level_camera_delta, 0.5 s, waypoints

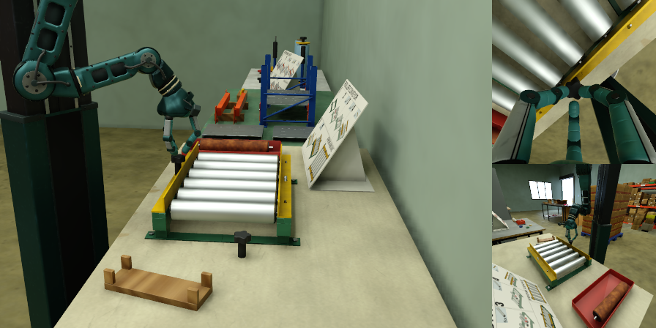R -177 393 1291, 0 100 0, -99 0 -15, 19, tips 0 -18 151, 15 9 150, -15 9 150. Base. Camera 551, 0 32 95, 100 -1 0

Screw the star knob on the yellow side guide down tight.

R499512499500528501497t500499502i501501502m498501502 B500500500
